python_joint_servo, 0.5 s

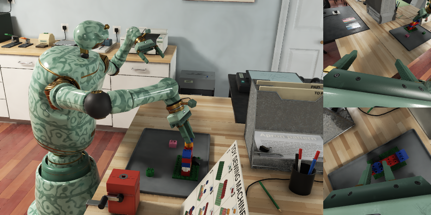R joints 123 47 -103 99 -134 93 44, 653 -274 122, 45 -14 -88, -30 -95 0, 31. L joints 7 64 63 130 -107 108 -45, 414 379 263, 68 -48 -56, -64 -76 -11, 110. Torso joints 167. Base. Camera 677 -1387 720, -11 91 -39, 99 13 2
right.servo_j([2.150, 0.815, -1.789, 1.722, -2.334, 1.615, 0.767])
right.gripper.move(0.031)
left.servo_j([0.124, 1.123, 1.092, 2.271, -1.860, 1.877, -0.789])
left.gripper.move(0.110)
torso.move(0.167)
base.move(0.000, 0.000, 0.000)

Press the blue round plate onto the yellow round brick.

right.servo_j([2.165, 0.814, -1.812, 1.731, -2.326, 1.602, 0.785])
right.gripper.move(0.021)
left.servo_j([0.122, 1.120, 1.091, 2.272, -1.861, 1.877, -0.791])
torso.move(0.168)
